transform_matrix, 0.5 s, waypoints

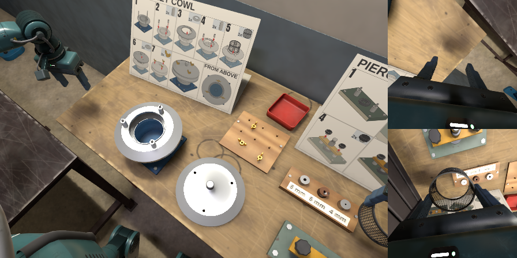R 415 -530 189, 0 -1 -100, 26 97 -1, 97. L 508 342 119, -1 0 -100, -17 99 0, 68. Base. Camera 205 -221 690, 43 23 -87, 38 -92 -5
right matrix: -0.966 0.260 -0.002 0.415 0.260 0.966 -0.013 -0.530 -0.002 -0.013 -1.000 0.189; gripper: 0.097
left matrix: -0.986 -0.166 -0.008 0.508 -0.166 0.986 0.002 0.342 0.007 0.003 -1.000 0.119; gripper: 0.068
base: 0.000 0.000 0.000

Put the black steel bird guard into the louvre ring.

right matrix: -0.966 0.260 -0.001 0.429 0.260 0.966 -0.002 -0.331 0.001 -0.002 -1.000 0.200; gripper: 0.093
left matrix: -0.986 -0.166 -0.007 0.508 -0.166 0.986 0.002 0.342 0.007 0.003 -1.000 0.119
